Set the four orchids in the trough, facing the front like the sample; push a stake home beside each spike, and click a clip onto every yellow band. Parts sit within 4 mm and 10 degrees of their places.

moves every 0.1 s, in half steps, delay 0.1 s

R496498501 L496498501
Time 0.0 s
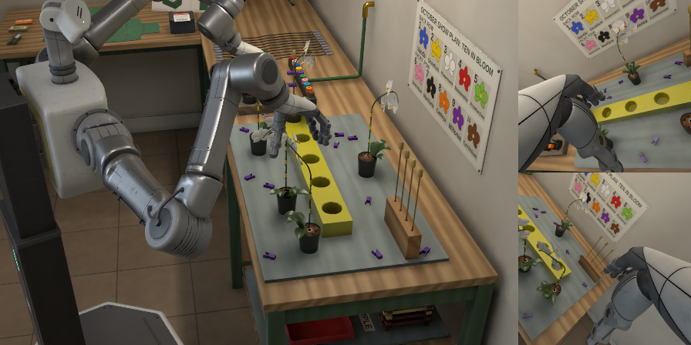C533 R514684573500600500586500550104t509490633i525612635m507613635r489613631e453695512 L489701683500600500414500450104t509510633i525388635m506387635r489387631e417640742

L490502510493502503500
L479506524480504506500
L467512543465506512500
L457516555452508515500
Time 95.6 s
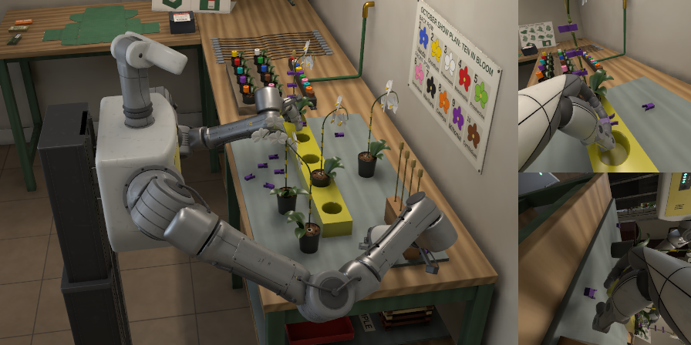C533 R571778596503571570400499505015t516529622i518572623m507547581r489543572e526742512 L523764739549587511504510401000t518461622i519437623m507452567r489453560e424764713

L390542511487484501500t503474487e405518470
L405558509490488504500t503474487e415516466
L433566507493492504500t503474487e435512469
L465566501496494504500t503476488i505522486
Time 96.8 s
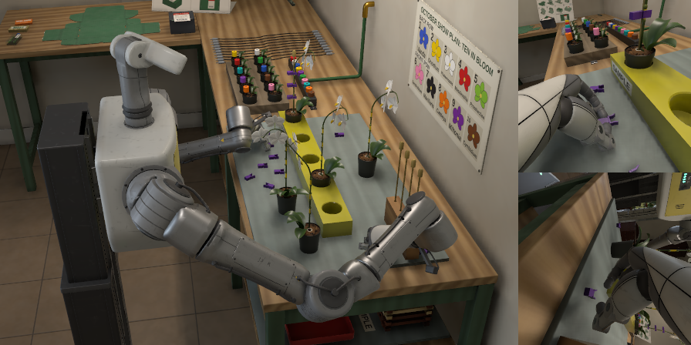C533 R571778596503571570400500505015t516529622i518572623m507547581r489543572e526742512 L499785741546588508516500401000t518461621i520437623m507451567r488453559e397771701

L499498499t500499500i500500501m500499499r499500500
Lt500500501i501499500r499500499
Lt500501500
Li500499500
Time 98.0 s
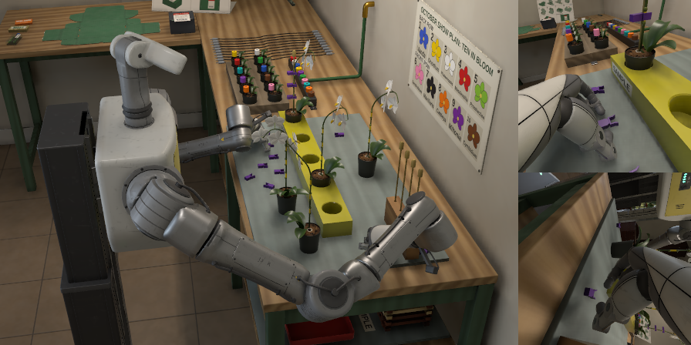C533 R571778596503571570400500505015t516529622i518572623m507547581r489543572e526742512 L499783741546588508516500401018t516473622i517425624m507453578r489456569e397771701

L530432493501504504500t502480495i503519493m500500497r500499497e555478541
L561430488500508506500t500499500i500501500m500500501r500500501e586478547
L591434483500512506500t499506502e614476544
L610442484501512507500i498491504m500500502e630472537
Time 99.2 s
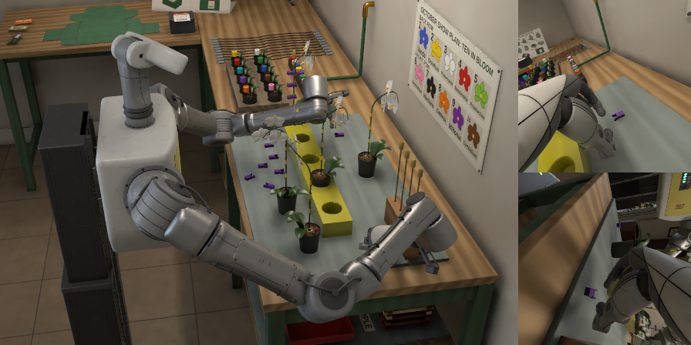C533 R571778596503571570400500505015t516529622i518572623m507547581r489543572e526742512 L556763742528596508499509400013t516470622i518429624m507453580r489457571e457752715

L510564575490488510500
L495562566489490506500
L494550548490492504500
L496534524
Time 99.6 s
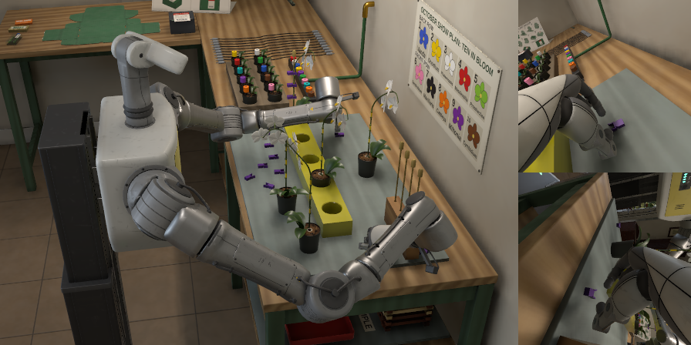C533 R571778596503571570400500505015t516529622i518572623m507547581r489543572e526742512 L559775756520598503506502400013t516470622i518429624m507453580r489457571e464748714

L497516508
hold
L496498499
L496498499500500500500
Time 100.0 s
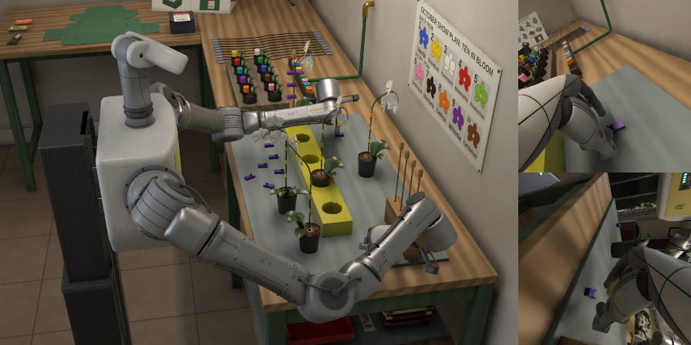C533 R571778596503571570400500505015t516529622i518572623m507547581r489543572e526742512 L559779758519598502507501400013t516470622i518429624m507453580r489457571e465748713

L497490486500502497500t500504500i500497500
L500476463501508496500t499507500i499493500
L499458434504516487500t499510500i499490500
L496442408510526479500t498511502i499489502e459524504
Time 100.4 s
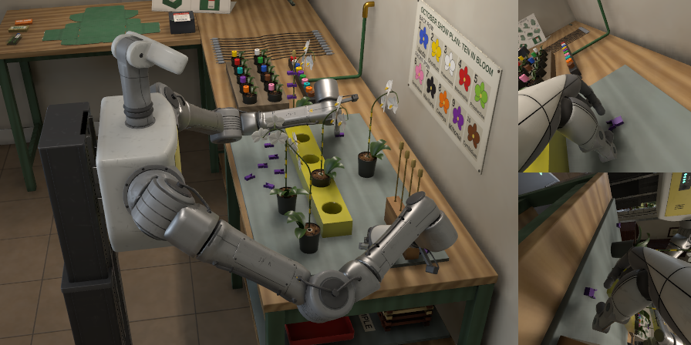C533 R571778596503571570400499505015t516529622i518572623m507547581r489543572e526742512 L559776753521598502503501400020t516474622i517424624m507453580r489457571e464749713

L486438392513534470500t497511506i499489506e439530507
L477440388513540465500t498511509i500490509e421536505
L458452389507542459500t498509509i500490509e401542502
L437464394502544459500t498508505i500490505e377542501
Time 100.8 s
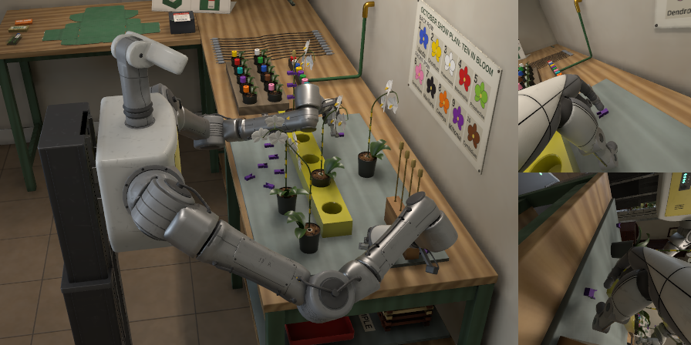C533 R571778596503571570400499505015t516529622i518572623m507547581r489543572e526742512 L557763732543590503480512403041t513488630i516409632m507453580r489457571e451756714

L418476401495546463500t498510502i500490502e361536496
L407488406487546470500t498510501i500491501e353524494
L403500408482546479500e354512492
L404506409480546486500t499505500e361498491
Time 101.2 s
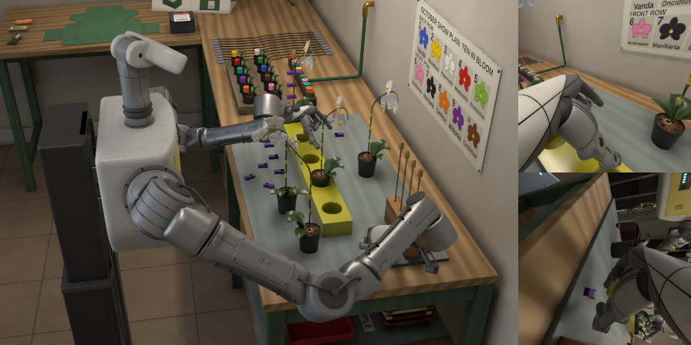C533 R571778596503571570400499505015t516529622i518572623m507547581r489543572e526742512 L540759711561577482454516412059t510500634i516396635m507453580r489457571e423763714

L407510409480544489500e373484491
L411514405480544494500
L418518403482544498500
L428516408483542500500e422448515
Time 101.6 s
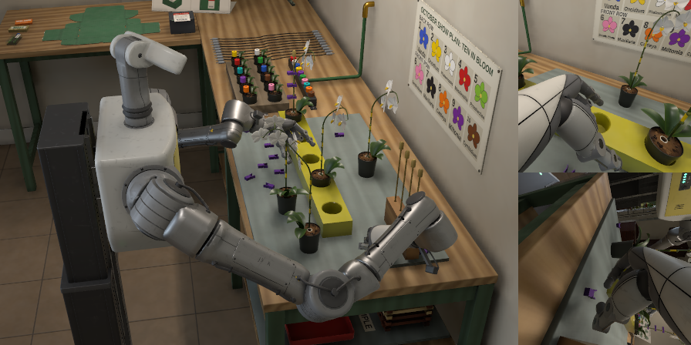C533 R571778596503571570400499505015t516529622i518572623m507547581r489543572e526742512 L522761690556569454430509429063t510503634i516395636m507453580r489457571e396761712

L437516411486540500500e443400553
L441518409486540503500e471358585
L449520418487536504500e500376574
L466518435489528503500e514430542
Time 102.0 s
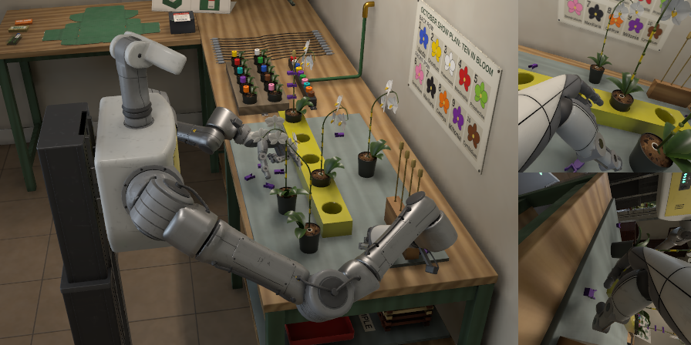C533 R571778596503571570400500505015t516529622i518572623m507547581r489543572e526742512 L507765669538564433412502452063t510503634i516395636m507453580r489457571e383738724

L483510457493518501500
hold
L497500494
hold
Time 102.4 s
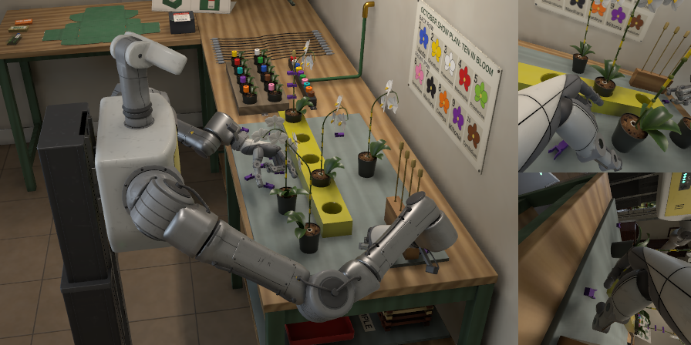C533 R571778596503571570400500505015t516529622i518572623m507547581r489543572e526742512 L505767664532562428409500459063t510503634i516395636m507453580r489457571e385734726

hold
L504504484t500497500i500502500
L511510469t501496500i500506500
L519514456t501496500i500504500e538548490
L521514448500502500500t501496500i500503500e545554486
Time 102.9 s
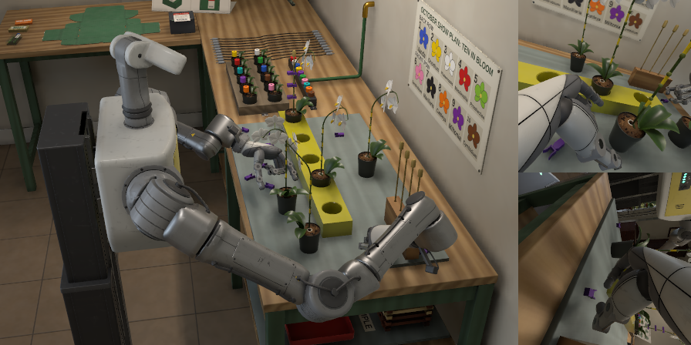C533 R571778596503571570400500505015t516529622i518572623m507547581r489543572e526742512 L506768661532562428409500459059t510501634i516398636m507453580r489457571e387738725

L521512448t501496500i500503500e544556482
L517508455t501496500e538552479
L511504469i500503500e528532486
L504500482t500490500i500508500m500500499r500500499e517516494
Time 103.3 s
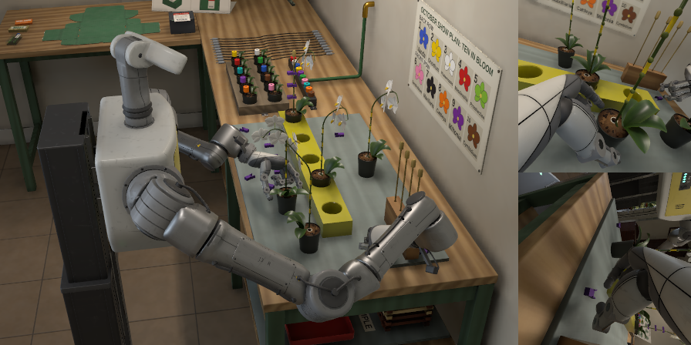C533 R571778596503571570400500505015t516529622i518572623m507547581r489543572e526741512 L511771650531561428408500460051t511495634i516403636m507453580r489457571e396751720

Lt501478499i501520499m500500497r500500497e510506499
Lt502470497i502528497
Lt499508500i500492500m500500501r500500501
Lt498514500i500487500m500500503
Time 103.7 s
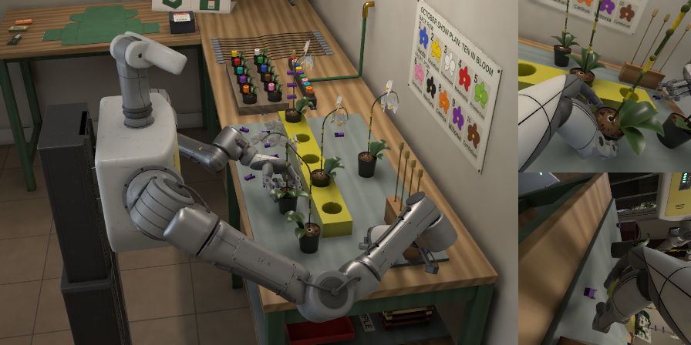C533 R571778596503571570400500505015t516529622i518572623m507547581r489543572e526742512 L512771649531562428408500460033t513483634i517415636m507453577r489457569e397752720

Lt498509500i499492500
L499498496500498500500t500495499i500506499m500500499r500500499
L500498494t501485499i501515499m500500496r500500497e507504499
Lt501485499i501514499r500500497e507500501
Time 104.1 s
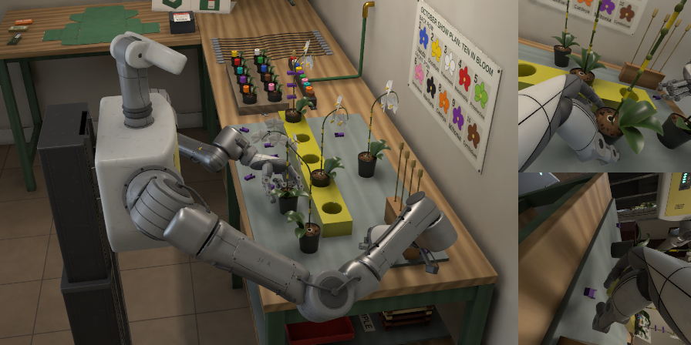C533 R571778596503571570400500505015t516529622i518572623m507547581r489543572e526741512 L512771649532561428409500459041t512489634i516410635m507453579r489457570e397752720

Lt500490499i501509499m500500497r500500497
Lt499492499m500500497r500500497
Lt499493499m500500497r500500497
Lt499493499m500500497r500499497
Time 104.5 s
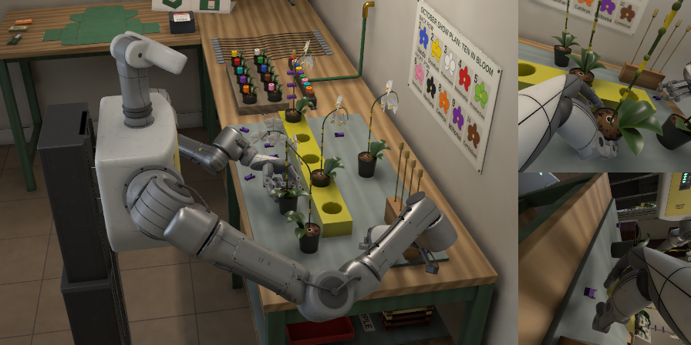C533 R571778596503571570400500505015t516529622i518572623m507547581r489543572e526741512 L512771649532561428409500459034t513484634i517415635m507453575r489457567e397752720

Lt499493499m500500497r500499497
Lt499493499m500500497r500499497
Lt499493499m500500497r500499497
Lt499493499m500499497
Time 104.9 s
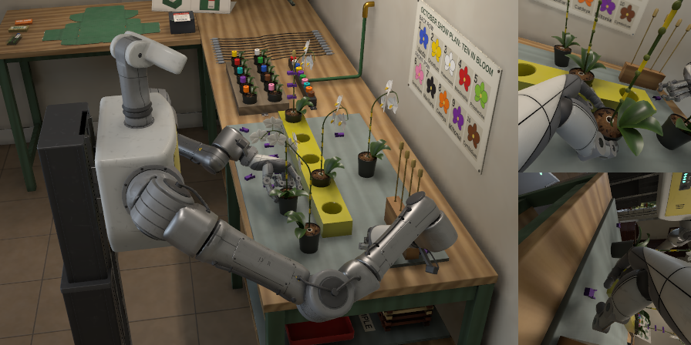C533 R571778596503571570400500505015t516529622i518572623m507547581r489543572e526741512 L512771649532561428409500459034t513484633i517415635m507453569r489455561e397752720

Lt499493499r500499498
L499496499t499492499r500498499e507496504
L499490499t499492499m500499499e517474523
L499482499t499492499e531446543
L500472497t499492499e546416561
